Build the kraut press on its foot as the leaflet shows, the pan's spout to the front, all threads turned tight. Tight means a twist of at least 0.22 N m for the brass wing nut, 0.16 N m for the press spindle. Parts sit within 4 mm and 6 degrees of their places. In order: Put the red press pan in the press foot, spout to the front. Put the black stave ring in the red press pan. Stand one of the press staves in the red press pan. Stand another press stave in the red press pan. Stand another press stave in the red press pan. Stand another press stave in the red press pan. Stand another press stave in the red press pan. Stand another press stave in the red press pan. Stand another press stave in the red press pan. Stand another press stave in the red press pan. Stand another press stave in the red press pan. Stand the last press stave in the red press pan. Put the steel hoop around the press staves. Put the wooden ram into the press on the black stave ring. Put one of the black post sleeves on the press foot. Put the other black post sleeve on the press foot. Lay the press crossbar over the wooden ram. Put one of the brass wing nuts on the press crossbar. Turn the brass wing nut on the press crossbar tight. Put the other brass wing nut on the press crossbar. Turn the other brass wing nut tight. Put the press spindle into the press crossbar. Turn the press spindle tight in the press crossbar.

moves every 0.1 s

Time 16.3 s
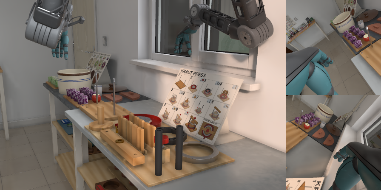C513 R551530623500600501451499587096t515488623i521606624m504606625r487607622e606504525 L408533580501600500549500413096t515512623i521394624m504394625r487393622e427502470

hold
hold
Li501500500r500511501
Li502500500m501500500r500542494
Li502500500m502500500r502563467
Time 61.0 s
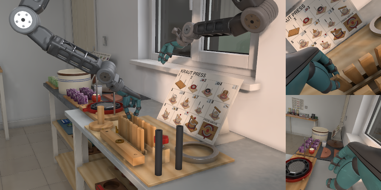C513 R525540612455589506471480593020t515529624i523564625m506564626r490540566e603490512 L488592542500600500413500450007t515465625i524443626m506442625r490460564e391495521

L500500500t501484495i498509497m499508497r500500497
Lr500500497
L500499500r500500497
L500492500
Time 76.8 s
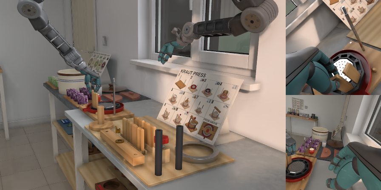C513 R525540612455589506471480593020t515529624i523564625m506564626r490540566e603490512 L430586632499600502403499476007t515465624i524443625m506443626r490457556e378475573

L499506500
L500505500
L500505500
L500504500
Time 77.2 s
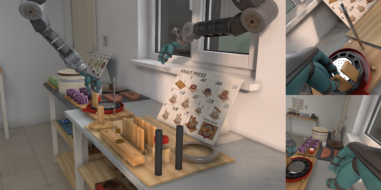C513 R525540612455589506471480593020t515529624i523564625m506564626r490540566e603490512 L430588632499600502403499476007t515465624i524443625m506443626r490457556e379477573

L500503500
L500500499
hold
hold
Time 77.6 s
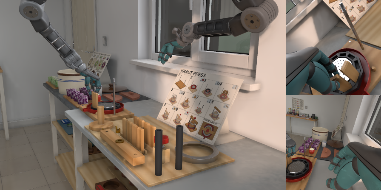C513 R525540612455589506471480593020t515529624i523564625m506564626r490540566e603490512 L430588632499600502403499476007t515465624i524444625m506443625r490457556e379477573

hold
L500500500
hold
Lt501492498i499504499m500504498
Lt500499500i500501500m500501500
Lt500502500i500498500m500498500
Lt500503500i500496500m500496500
Lt500508500i501490500m500490500r500501502
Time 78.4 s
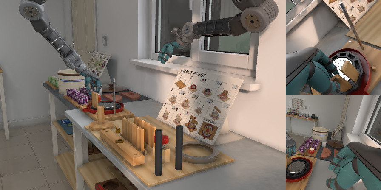C513 R525540612455589506471480593020t515529624i523564625m506564626r490540566e603490512 L430588632499600502403499476012t515468625i524441625m506441626r490457556e379477573

Lt500507500i500491500m500491500r500501505
Lt500504500m500495500r500502507
Li499498500r500502506
Lr500501505
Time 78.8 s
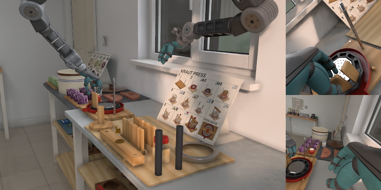C513 R525540612455589506471480593020t515529624i523564625m506564626r490540566e603490512 L430588632499600502403499476027t515474625i524433625m506433626r490460563e379477573

hold
L500496500
L500489500r500500501
L504478499500499500500
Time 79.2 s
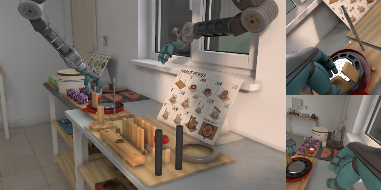C513 R525540612455589506471480593020t515529624i523564625m506564626r490540566e603490512 L430586632499600502403499476027t515474625i524433625m506433626r490460566e378475572

L512466496
L523461491500499500500i500499500m500499500
L535465487500498500500
L543471481500497499500
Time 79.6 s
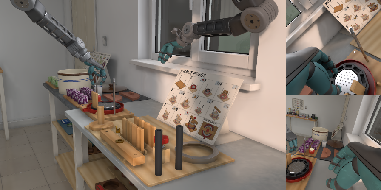C513 R525540612455589506471479593020t515529624i523564625m506564626r490540566e603490512 L439572629498600502403499474027t515474625i524432626m506432626r490460566e371466573

L544473477500497499500
L540474473499497499500
L537475469499497500500
L534479463499496500500
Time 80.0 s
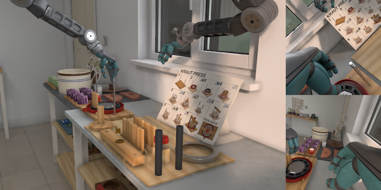C513 R525540612455589506471480593020t515529624i523564625m506564626r490540566e603490512 L457560618499600501404500471027t515474625i524432626m506432626r490460566e369463574

L531484458500496500500
L528493454500496499500
L526502453500496499500t500501500
L524510452500496500500
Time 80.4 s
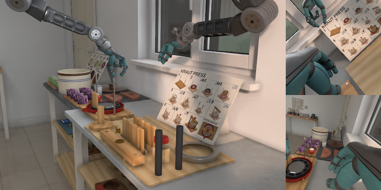C513 R525540612455589506471480593020t515529624i523564625m506564626r490540566e603490512 L469557599500600501406500465028t515474625i524432626m506432626r490460566e369469566

L523515452500497500500
L521517452500497500500
L520517451500497500500e512524471
L519517450500496500500e513523469
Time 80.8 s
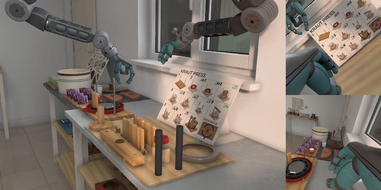C513 R525540612455589506471480593020t515529624i523564625m506564626r490540566e603490512 L478563579499600501408500460028t515475625i524432626m506432626r490460566e374480554

L518518450500496499500
L517518449500497499500
L516517449500497500500
L516517449500497500500
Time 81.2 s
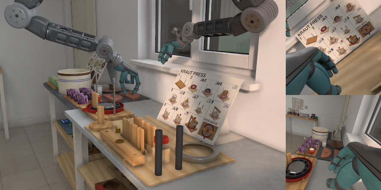C513 R525540612455589506471480593020t515529624i523564625m506564626r490540566e603490512 L486570558500600500410500456028t515475625i524432626m506432626r490460566e380489539

L516517449500497500500
L515517451500497500500
L513518457500497500500
L509519467500498500500
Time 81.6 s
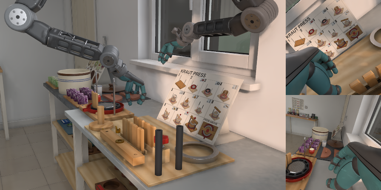C513 R525540612455589506471480593020t515529624i523564625m506564626r490540566e603490512 L492577538500600500413500451028t515475625i524432626m506432626r490460566e388493521

L505520482e512505489
L501516494
L500508500
hold
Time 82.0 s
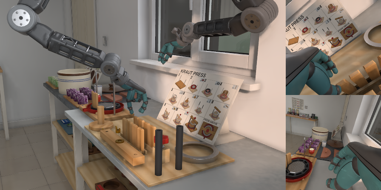C513 R525540612455589506471480593020t515529624i523564625m506564626r490540566e603490512 L494584533500600500413500451028t515475625i524432626m506432626r490460566e391494518

L500500500
hold
L499504500
L499511500
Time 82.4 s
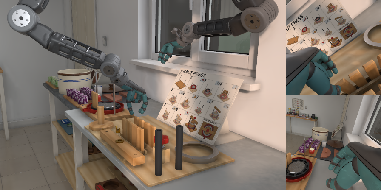C513 R525540612455589506471480593020t515529624i523564625m506564626r490540566e603490512 L494585533500600500413500451028t515475625i524432626m506432626r490460566e392494518

L499517499499499500500t500494500i500506500m500506500
L499520500
L499517500t500494500i500506500m500506500
Lt500494500i500506500m500506500
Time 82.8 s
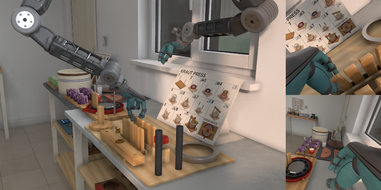C513 R525540612455589506471480593020t515529624i523564625m506564626r490540566e603490512 L493592533500600500413500450015t515469625i524438626m506438626r490460566e395496517

Lt500495500i500506500m500506500
L500500500t500495500i500506500m500506500
Lt500498499i500503499m500502499
Lt501492497i499503498m500503498r500500499
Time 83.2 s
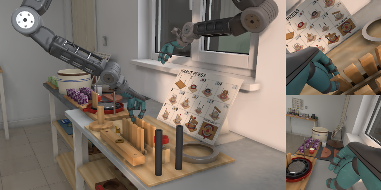C513 R525540612455589506471480593020t515529624i523564625m506564626r490540566e603490512 L493592533500600500413500450009t515467625i524443626m506442626r490460566e395496517

Lt501486495i499504498m500505497r500500497
Lt502483495i498506498m500507497
Lt502485495i498507498r500500497
Lr500500497
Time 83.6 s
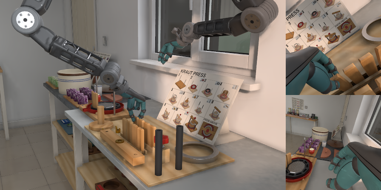C513 R525540612455589506471480593020t515529624i523564625m506564626r490540566e603490512 L493592533500600500413500450007t515464624i523442626m507442626r490460562e395496517

Lt501486495i499508497
L500496500r500500497
L500488500
L500475499r500499497
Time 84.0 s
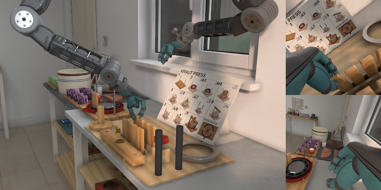C513 R525540612455589506471480593020t515529624i523564625m506564626r490540566e603490512 L493589533500600500413500450007t515465624i524443625m507442626r490460559e394495518

L500460499
L500449500
L499445502500499500500i499506498m499507496r500499499e480488504
L496451507500496500500e483489503
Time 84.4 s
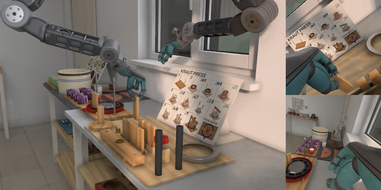C513 R525540612455589506471479593020t515529624i523564625m506564626r490540566e603490512 L493568533500600499414500449007t515465624i524443625m507442625r490458557e386491518

L491464516500491500500
L487478524500486500500r500499499
L483489530501483500500
L481495534501481500500
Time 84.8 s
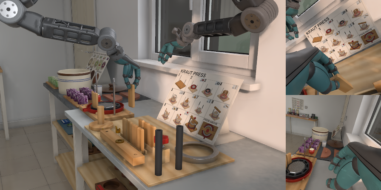C513 R525540612455589506471480593020t515529624i523564625m506564626r490540566e603490512 L487559544501600500426500432007t515465624i524443625m507442625r490457556e382487517

L481498534500480500500
L481497535500480500500
L481497534501480500500
L481497535501480501500e501500498
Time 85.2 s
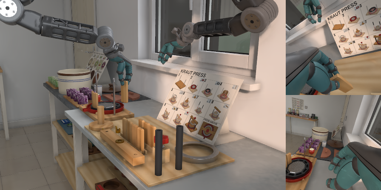C513 R525540612455589506471480593020t515529624i523564625m506564626r490540566e603490512 L478558558501600500449500414007t515465624i524443625m507442625r490457556e381485515

L481497534500480500500e503502499
L481496535500480500500e504503498
L481497533500480500500e506504497
L482497534501480500500e508506498
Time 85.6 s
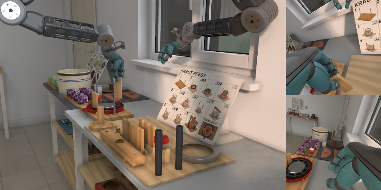C513 R525540612455589506471480593020t515529624i523564625m506564626r490540566e603490512 L471557573501600499476500403007t515465624i524443625m507442625r490457556e382486514

L481497535501480501500
L481496535500480501500
L481496534500480500500
L481497534500480500500
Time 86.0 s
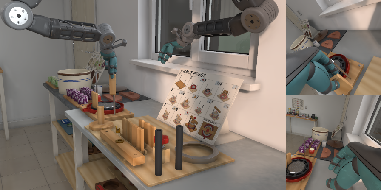C513 R525540612455589506471480593020t515529624i523564625m506564626r490540566e603490512 L462556587501600500505500400007t515465624i524443625m507442625r490457556e387490514

L481498534501480500500
L482498535501481500500e517512508
L481498534500481500500e517512511
L481498535500480500500e520513512
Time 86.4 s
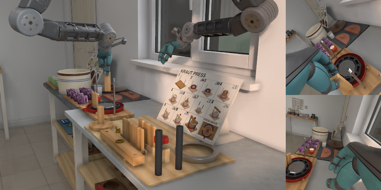C513 R525540612455589506471479593020t515529624i523564625m506564626r490540566e603490512 L454555602501600500533500406007t515465624i524443625m507442625r490457556e394495517

L481499534500480501500e522514513
L481499534500480501500
L481499534500480500500
L481500534501480500500
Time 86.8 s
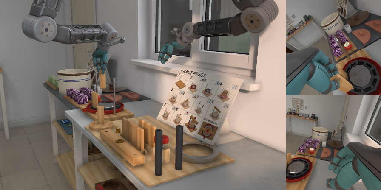C513 R525540612455589506471480593020t515529624i523564625m506564626r490540566e603490512 L446555616501600500560499420007t515465624i524443625m507442625r490457556e403501523

L481500534501480500500t503486495m499507497
L481499535500480500500
L482499535500481500500
L482500534500481501500e519505532
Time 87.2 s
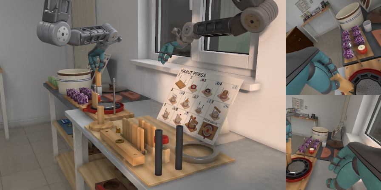C513 R525540612455589506471480593020t515529624i523564625m506564626r490540566e603490512 L438555631501600500580499440007t516464624i524442625m506442625r490457556e413505533

L482502532500481501500e510501537
L484509529500483500500e504499536
L487523522500487500500e506499527
L493538513500492500500e508499517
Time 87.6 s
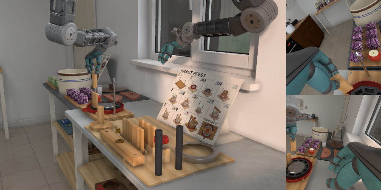C513 R525540612455589506471479593020t515529624i523564625m506564626r490540566e603490512 L431562642500600500591500459007t516464624i524442625m506442625r490457556e417505547

L498548506e501497515
L499546502e499497512
L498535500e501499508
L501521499
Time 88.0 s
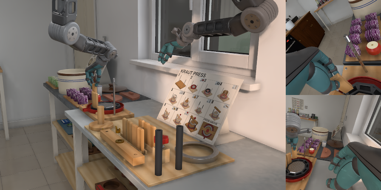C513 R525540612455589506471480593020t515529624i523564625m506564626r490540566e603490512 L431579642500600500592500461007t516464624i524442625m506442625r490457556e418504553

L501509500t501486495i498508497
hold
hold
hold
L500500500
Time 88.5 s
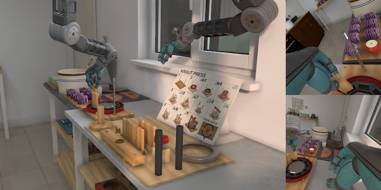C513 R525540612455589506471480593020t515529624i523564625m506564626r490540566e603490512 L431580643500600500592500460007t515465624i524442625m506442625r490457556e418504553

L499501502501501500500
L499503502
L499505502500501501500
L500505501
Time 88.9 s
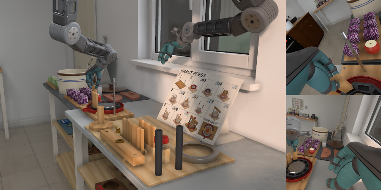C513 R525540612455589506471480593020t515529624i523564625m506564626r490540566e603490512 L431582643500600501591501459007t515465624i524442625m506442625r490457556e419504554

L500505501
L500505500
L500506500
L500505500
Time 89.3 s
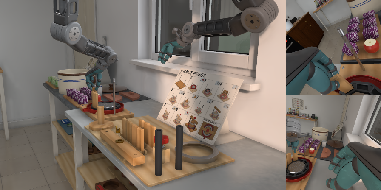C513 R525540612455589506471480593020t515529624i523564625m506564626r490540566e603490512 L431584643500600501591501459007t515465624i524442625m506442625r490457556e419504554

L499505500
L500505500
L500506500
L500505500
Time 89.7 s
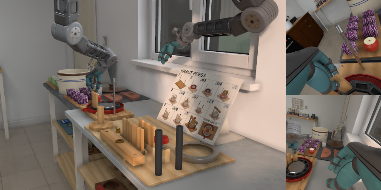C513 R525540612455589506471480593020t515529624i523564625m506564626r490540566e603490512 L431586643500600501591501459007t515465624i524442625m506442625r490457556e420504555

L499505500
L500505500
L500504500
L500503500
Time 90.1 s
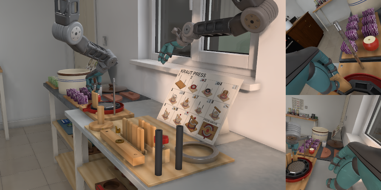C513 R525540612455589506471480593020t515529624i523564625m506564626r490540566e603490512 L431588644500600501591501459007t515465624i524443625m506442625r490457556e421504556

hold
L500500500
L500500499
hold
hold
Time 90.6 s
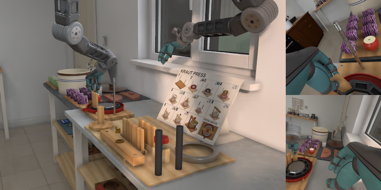C513 R525540612455589506471480593020t515529624i523564625m506564626r490540566e603490512 L430588644500600501591501459007t515465624i524442625m506442625r490457556e421504556

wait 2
Lt501487496i499507498m500506498
Lt501494498i500503499m500503499
Lt500501500i499500500m499500500
Lt500502500i500498500m500498500
Lt500504500i500496500m500495500
Lt500508500i500491500m500491500r500501503
L501500500t500506500r500502506
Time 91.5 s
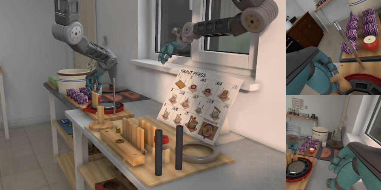C513 R525540612455589506471480593020t515529624i523564625m506564626r490540566e603490512 L430588643500600501591501459018t515470624i524438625m506437625r490458556e421504556

Lr500502506
Lr500501506
L500494500r500500504
L500486499r500500503
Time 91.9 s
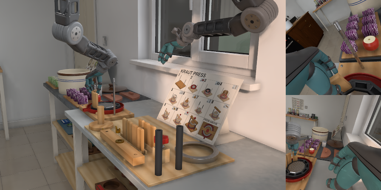C513 R525540612455589506471480593020t515529624i523564625m506564626r490540566e603490512 L431587643500600501591501459026t515473624i523433626m506432625r490460564e421504555

L501479495500503500500
L504474489500506500500t500501500i500499500m500499500
L508479479500511500500
L513490471500516500500
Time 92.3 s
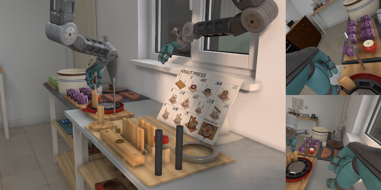C513 R525540612455589506471480593020t515529624i523564625m506564626r490540566e603490512 L433578639500600501587501451027t515474624i523432626m506432625r490460566e415504548

L515498465500519500500
L516500463500520500500e474495471
L515501463500520500500
L515501463500520500500
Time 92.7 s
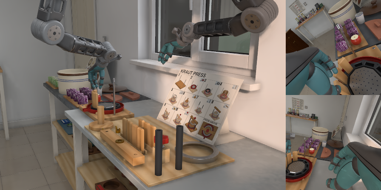C513 R525540612455589506471480593020t515529624i523564625m506564626r490540566e603490512 L439577624500600501570501429028t515474624i523432626m506431626r490460566e405503535

L516501463500520500500
L516501464500520500500
L516501464500520500500
L516501464499520500500e478487488
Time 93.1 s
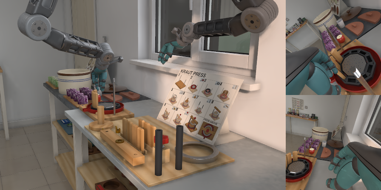C513 R525540612455589506471480593020t515529624i523564625m506564626r490540566e603490512 L446577608500600501546501411028t515474624i523432626m506431626r490460566e396498526

L516500464499520500500e479487490
L515500464500519500500e481487491
L516501463500519500500
L516501463500520500500
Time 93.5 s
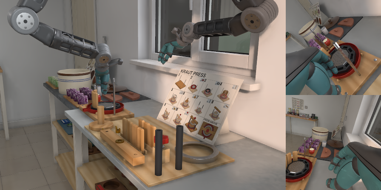C513 R525540612455589506471480593020t515529624i523564625m506564626r490540566e603490512 L453577593500600501519501402028t515474624i523432626m506431626r490460566e388493522

L516501464500520500500
L515501464499520500500
L515500466499519500500
L514500466500518500500
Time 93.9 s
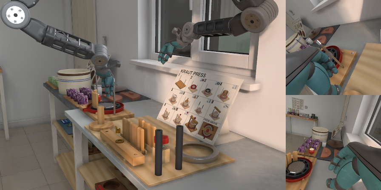C513 R525540612455589506471480593020t515529624i523564625m506564626r490540566e603490512 L460577578500600500490500400028t515474624i523432626m506431626r490460566e383489519

L515501465500519500500e491493501
L516502464500519500500e492494502
L516501465500520500500
L516501463499520500500
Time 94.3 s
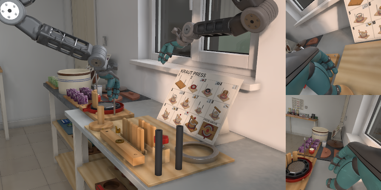C513 R525540612455589506471480593020t515529624i523564625m506564626r490540566e603490512 L467578563500600501463501407028t515474624i523432626m506431626r490460566e380486519

L515501463499520500500
L515502464500520500500
L516502464500520500500
L516502464499519500500
